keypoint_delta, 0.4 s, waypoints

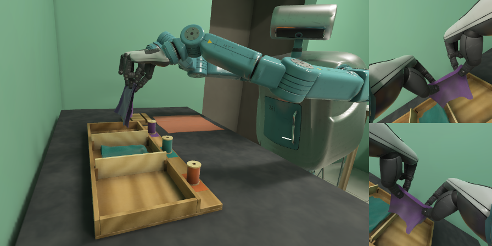R -183 91 748, -21 90 -38, -84 -37 -39, 0, tips 16 29 124, 18 43 123, 7 45 63. L -154 90 677, -42 90 12, 87 37 32, 1, tips 16 -29 124, 18 -43 123, 7 -45 63. Base. Camera 1087, 2 28 96, 100 -7 0

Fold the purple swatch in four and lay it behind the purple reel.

R501501500494498498502501502t500501500i500499500m500500502 L501502500494497498502500501t500498499i500501499m500501502 B500500500
